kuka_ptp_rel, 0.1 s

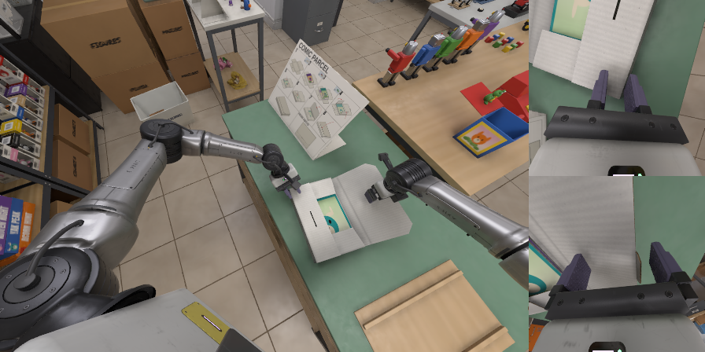R joints 88 30 -114 81 -103 66 9, 621 -222 929, 18 -17 -97, 71 -66 25, 94. L joints 64 37 -92 96 -79 46 -84, 475 62 888, -11 -64 -76, -80 51 -31, 28. Torso joints 398. Base. Camera 213 32 1526, 37 22 -90, 52 -86 0

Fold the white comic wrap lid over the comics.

R: PTP_REL {A1 -1.22, A2 0.39, A3 1.38, A4 -1.47, A5 3.70, A6 -0.02, A7 -3.26}
R: GRIP(94.0)
L: GRIP(27.7)
